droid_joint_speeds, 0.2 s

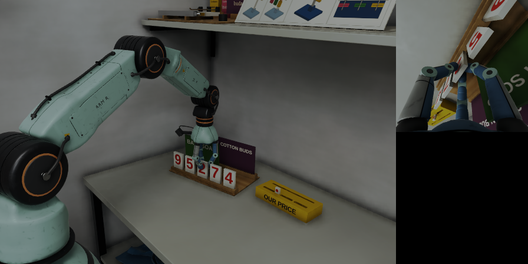R joints -1 53 66 0 56 6, 635 9 917, 0 1 -100, 100 -10 0, 9, tips 0 -17 147, 10 6 146, -8 5 147. Torso joints 315. Base. Camera -326 -605 1451, 78 52 -34, 55 -83 0

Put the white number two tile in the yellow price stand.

[0.00, -0.01, 0.00, 0.00, 0.01, 0.00, 1.00, 0.000, 0.035, -0.013, -0.036, -0.019, -0.019, 0.027, -0.012, -0.019, 0.000, 0.000, 0.000, 0.00]
